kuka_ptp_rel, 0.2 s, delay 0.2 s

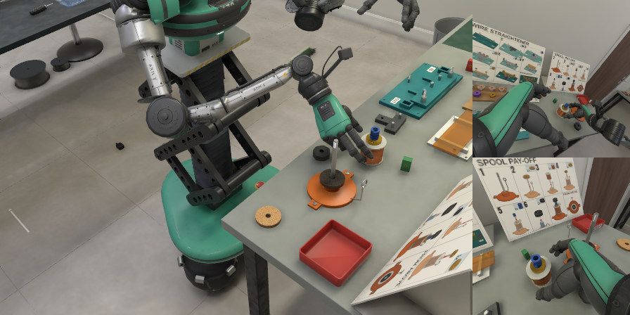R joints 46 23 -55 105 -1 -83 116, 582 -30 55, 46 44 -77, 68 -73 -1, 84, tips 15 -3 125, 24 96 125, 7 96 125, -9 40 65, -21 38 58. L joints 17 30 20 126 77 -79 43, 465 204 245, 6 -87 -49, -100 -5 -4, 96, tips 15 12 123, 21 -106 124, 4 -106 125, -13 -107 122, -28 -104 102. Torso joints 234. Camera 995 -793 779, -55 49 -67, 71 70 -7

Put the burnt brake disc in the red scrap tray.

R: PTP_REL {A1 -3.29, A2 8.16, A3 2.08, A4 8.85, A5 2.71, A6 -0.28, A7 0.93}
R: GRIP(92.7)
R: SET_little({little_x -0.8, little_y 1.5, little_z 1.6})
L: PTP_REL {A1 0.09, A2 0.04, A3 0.03, A4 0.03, A5 0.04, A6 -0.05, A7 0.08}
